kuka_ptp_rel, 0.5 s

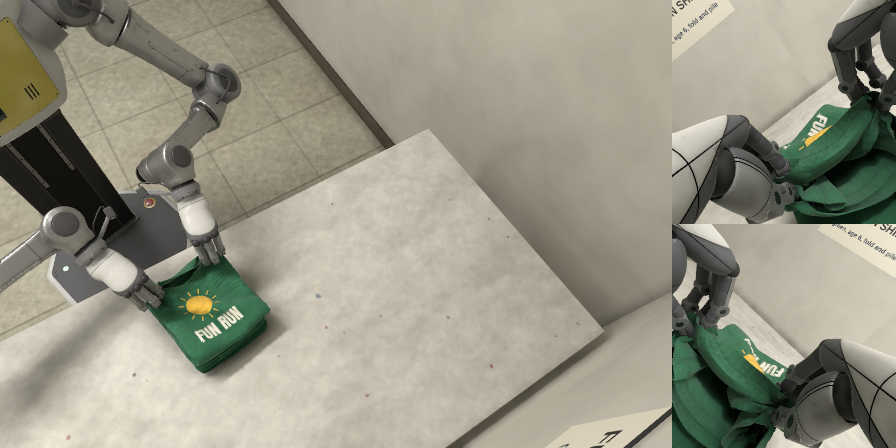R joints 56 42 -89 124 -1 -86 100, 574 -54 129, 31 3 -95, 95 9 31, 0, tips 19 50 132, 28 62 136, 8 64 137, -11 54 132. L joints 25 36 -49 123 2 -69 51, 592 96 128, 30 -10 -95, -90 31 -31, 0, tips 19 -51 131, 25 -64 136, 7 -62 137, -11 -54 132. Torso joints 774. Base. Camera 1091 -66 1165, -29 36 -89, 74 67 3

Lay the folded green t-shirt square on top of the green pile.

R: PTP_REL {A1 -2.29, A2 -1.10, A3 -2.48, A4 -2.32, A5 -5.23, A6 0.82, A7 1.97}
L: PTP_REL {A1 -3.64, A2 -0.57, A3 -0.77, A4 -1.92, A5 -4.86, A6 4.72, A7 0.73}
